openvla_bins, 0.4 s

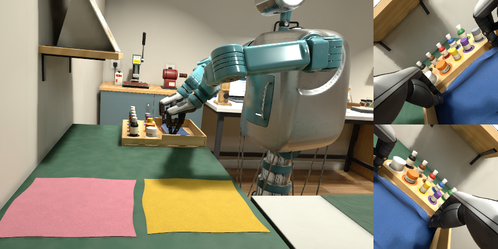R -97 -17 1295, -17 97 17, -96 -13 -24, 0, tips 15 42 126, 16 54 126, 6 45 63. L -56 31 1111, -19 95 24, 96 13 25, 0, tips 15 -40 125, 16 -53 126, 6 -45 63. Base. Camera 1131, 9 -97 -22

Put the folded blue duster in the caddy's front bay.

117 136 128 126 127 137 0 128 128 128 128 128 128 128 128 128 118 136 128 126 127 135 0 128 128 128 128 128 128 128 128 128 128 128 128
